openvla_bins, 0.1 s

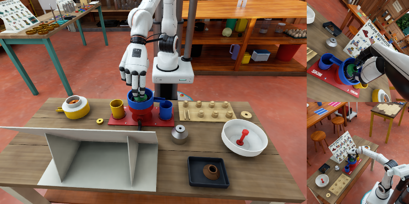R -61 -51 724, -8 79 61, -6 60 -80, 28, tips 21 42 176, 34 92 178, 8 89 177, -14 60 80, -31 59 73. Camera 1328, -2 -76 -65

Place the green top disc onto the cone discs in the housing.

128 119 120 128 128 128 74 128 124 128 128 133 128 128 133 128 128 128 132 128 127 130
